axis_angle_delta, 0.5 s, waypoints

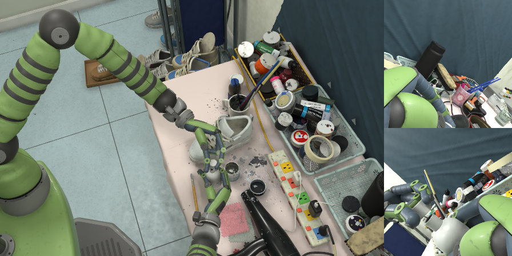R 617 19 881, -9 98 -20, 99 11 7, 14, tips 12 32 148, 25 64 143, 6 57 142. L 636 -7 959, -16 -91 -37, -97 21 -9, 7, tips 17 -24 148, 16 -56 144, 6 -36 67. Camera 470 -564 2106, 11 52 -85, 94 -32 -7

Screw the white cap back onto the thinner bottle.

right position: 0.0 0.0 0.0; rotation: 0.03 -0.86 -0.50 0.1; gripper: 0.0; thumb: 0.5 2.8 -0.5; index: -0.4 -2.4 -0.7; middle: 0.0 -0.9 -0.4
left position: 0.0 0.0 -0.2; rotation: 0.08 -0.23 0.97 0.1; gripper: 0.0; thumb: -0.1 -0.7 -0.1; index: 0.1 1.3 -0.5; middle: 0.0 0.0 -0.2
